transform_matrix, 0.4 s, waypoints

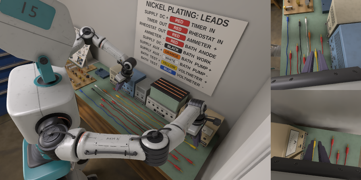R 652 -379 79, 24 -19 -95, -93 -33 -17, 17. L 465 197 82, -13 35 -93, 93 36 0, 17. Base. Camera 99 -598 778, 42 66 -63, 87 -49 7
right matrix: 0.284 -0.928 0.241 0.652 -0.924 -0.332 -0.190 -0.379 0.256 -0.169 -0.952 0.079; gripper: 0.017
left matrix: -0.329 0.935 -0.134 0.465 0.866 0.355 0.352 0.197 0.376 -0.001 -0.926 0.082; gripper: 0.017
base: 0.000 0.000 0.000

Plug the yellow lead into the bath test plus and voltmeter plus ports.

right matrix: 0.276 -0.932 0.235 0.663 -0.888 -0.341 -0.307 -0.362 0.367 -0.124 -0.922 0.015
left matrix: -0.329 0.935 -0.134 0.462 0.866 0.355 0.352 0.192 0.376 -0.001 -0.926 0.014
